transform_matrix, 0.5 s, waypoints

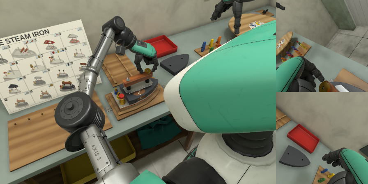R 382 -417 302, 0 0 -100, 98 -21 0, 96, tips 15 -12 123, 21 106 124, 4 106 125, -13 107 122, -28 104 102. L 500 -139 150, -4 -5 -100, 56 82 -7, 19, tips 15 -23 125, 15 -70 125, 7 -43 74, -9 -40 66, -21 -39 60. Base. Camera 73 240 655, 53 -40 -75, -63 -78 -2
right matrix: 0.205 0.979 0.000 0.382 0.979 -0.205 -0.001 -0.417 -0.001 0.000 -1.000 0.302; gripper: 0.096; thumb: 0.015 -0.012 0.123; index: 0.021 0.106 0.124; middle: 0.004 0.106 0.125; ring: -0.013 0.107 0.122; little: -0.028 0.104 0.102
left matrix: -0.824 0.565 -0.035 0.500 0.566 0.823 -0.055 -0.139 -0.002 -0.065 -0.998 0.150; gripper: 0.019; thumb: 0.015 -0.023 0.125; index: 0.015 -0.070 0.125; middle: 0.007 -0.043 0.074; ring: -0.009 -0.040 0.066; little: -0.021 -0.039 0.060
base: 0.000 0.000 0.000

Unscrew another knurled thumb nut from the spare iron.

right matrix: 0.205 0.979 0.000 0.382 0.979 -0.205 -0.001 -0.415 -0.001 0.001 -1.000 0.304
left matrix: -0.814 0.580 -0.032 0.501 0.580 0.813 -0.048 -0.137 -0.002 -0.058 -0.998 0.150; gripper: 0.018; middle: 0.006 -0.043 0.074; little: -0.021 -0.040 0.059
